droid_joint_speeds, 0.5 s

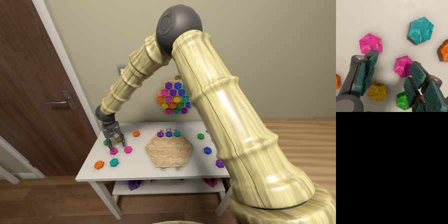R joints 127 -7 38 96 -40 -43 51, 684 162 65, 0 0 -100, -18 98 0, 57. Torso joints 598. Base. Head -13 36. Camera 135 -20 661, 79 -18 -59, -23 -97 0

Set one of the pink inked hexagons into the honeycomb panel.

[-0.06, -0.07, 0.04, -0.08, -0.02, -0.03, -0.03, 0.49, 0.002, 0.000, 0.000, 0.000, 0.00, 0.00]
